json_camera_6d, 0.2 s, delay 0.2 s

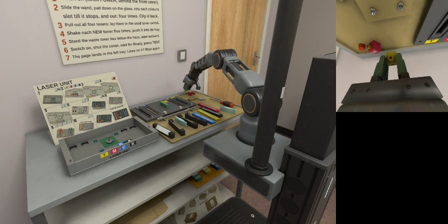R 143 -182 1429, -28 63 72, -79 28 -55, 23. Base. Camera 495, -4 -91 -40
{"arm": {"position": [0.143, -0.182, 1.429], "rotation": [0.546, 0.726, -0.418, -0.789, 0.278, -0.548], "gripper": 0.023}, "base": [0.000, 0.000, 0.000]}

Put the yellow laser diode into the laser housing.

{"arm": {"position": [0.231, -0.176, 1.376], "rotation": [0.729, 0.640, -0.244, -0.561, 0.354, -0.748], "gripper": 0.015}, "base": [0.000, 0.000, 0.000]}
